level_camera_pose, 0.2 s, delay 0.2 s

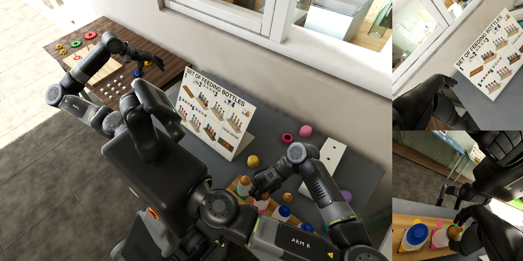R 167 815 291, 0 100 0, -95 0 -30, 38, tips 15 20 125, 24 72 125, 7 73 125, -10 40 65, -22 40 59. L -280 681 840, 1 100 0, -88 0 -47, 96, tips 15 12 123, 21 -106 124, 4 -106 125, -13 -107 122, -28 -104 102. Base. Camera 974, -8 81 58, 100 10 0
R542704323500600500405500470038t500500500i500500500m500500500r500500500l500500500 L430670460501600500412500453096t500500500i500500500m500500500r500500500l500500500 B500500500

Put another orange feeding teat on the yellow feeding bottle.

R548691325501600500403500475048t500495500i500505501m500505500r500500501l500500501
